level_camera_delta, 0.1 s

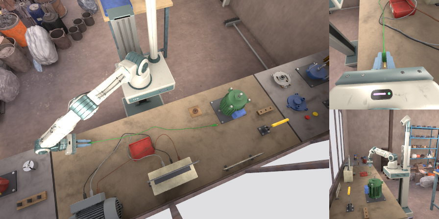R -451 993 201, 76 62 20, 25 0 -97, 12. Base. Camera 1044, 2 92 40, 100 -2 0

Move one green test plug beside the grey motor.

R490522499500500501488 B500500500
